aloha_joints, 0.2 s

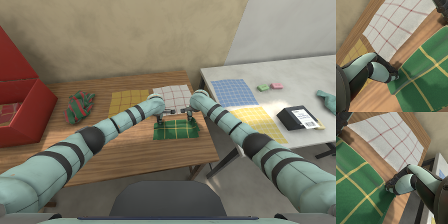R joints 42 18 -39 62 54 -83 53, 520 -125 819, -34 -4 -94, 93 12 -34, 0, tips 12 34 104, 17 36 103, 5 41 106. L joints 48 13 -53 61 55 -86 84, 498 45 818, -34 -4 -94, -93 -12 35, 0, tips 14 -32 105, 18 -40 105, 3 -41 106. Torso joints 353. Base. Head 0 52. Camera 85 0 1475, 59 0 -81, 0 -100 0
[0.837, 0.221, -0.931, 1.066, 0.965, -1.507, 1.464, 0.00, 0.014, -0.032, 0.105, 0.018, -0.040, 0.105, 0.003, -0.041, 0.106, 0.733, 0.311, -0.687, 1.088, 0.951, -1.445, 0.926, 0.00, 0.012, 0.034, 0.104, 0.017, 0.036, 0.103, 0.005, 0.041, 0.106, 0.353, 0.000, 0.000, 0.000, 0.000, 0.902]

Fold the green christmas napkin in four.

[0.824, 0.239, -0.931, 1.128, 0.957, -1.538, 1.500, 0.00, 0.017, -0.060, 0.091, 0.015, -0.023, 0.096, 0.004, -0.031, 0.099, 0.714, 0.329, -0.685, 1.151, 0.944, -1.470, 0.956, 0.00, 0.016, 0.060, 0.091, 0.015, 0.023, 0.096, 0.004, 0.030, 0.100, 0.353, 0.000, 0.000, 0.000, 0.001, 0.902]
